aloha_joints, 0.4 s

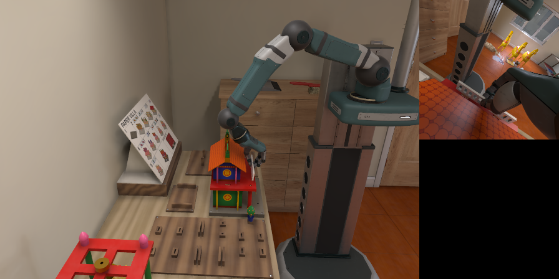R joints 76 61 85 69 -161, 142 -424 155, -19 -5 -98, 2 100 -6, 0, tips 15 38 123, 19 52 125, 4 52 125. Torso joints 789. Base. Camera 1209 -542 745, -91 -5 -42, -5 100 -1
[1.320, 1.066, 1.484, 1.207, -2.805, 0.00, 0.015, 0.038, 0.123, 0.019, 0.052, 0.125, 0.004, 0.052, 0.125, 0.789, 0.000, 0.000, 0.000]

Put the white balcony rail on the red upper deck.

[1.320, 1.078, 1.479, 1.198, -2.804, 0.00, 0.017, 0.056, 0.116, 0.020, 0.040, 0.120, 0.004, 0.046, 0.122, 0.789, 0.000, 0.000, 0.001]
